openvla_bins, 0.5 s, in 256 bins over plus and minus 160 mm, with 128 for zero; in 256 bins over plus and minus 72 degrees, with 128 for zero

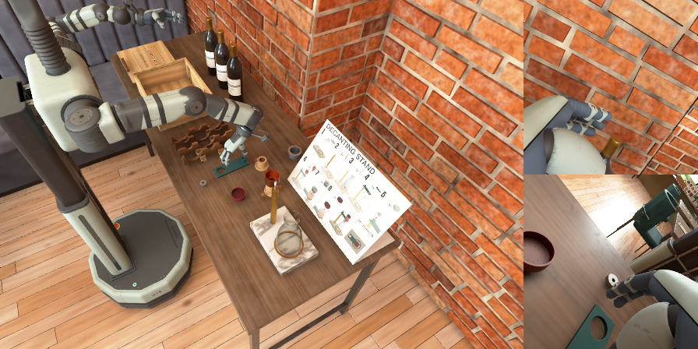R -102 -61 1356, 1 63 78, -86 41 -31, 72, tips 12 -3 105, 20 81 105, 5 81 105, -8 33 55. L -351 -599 1363, 81 55 -20, -57 65 -51, 81, tips 13 10 103, 18 -89 104, 3 -89 105, -11 -90 102. Base. Camera 1112, 1 -63 -78

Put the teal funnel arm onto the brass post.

128 128 128 128 128 128 228 128 128 128 128 128 128 128 128 128 128 128 128 128 128 128 128 128 128 255 128 128 128 128 128 128 128 128 128 128 128 128 180 152 128
